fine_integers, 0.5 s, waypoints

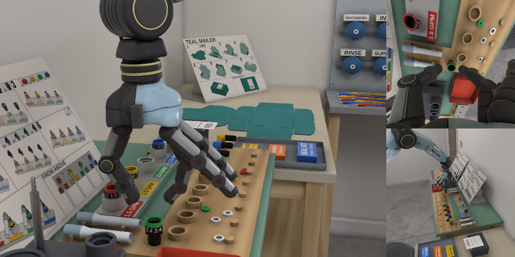R 812 31 85, -5 0 -100, -97 22 5, 37, tips 0 -32 176, 30 125 156, 0 29 178, -30 125 157. Camera 844 692 375, -14 -95 -28, -99 15 0
81198,3057,8478,19384,-24232,-503,3750,0,-3169,17583,3034,12489,15647,0,2910,17842,-3035,12452,15706

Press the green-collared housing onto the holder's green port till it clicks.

80920,4694,7943,19397,-24241,-568,3704,0,-3160,17591,3034,12498,15638,0,2872,17833,-3034,12460,15697
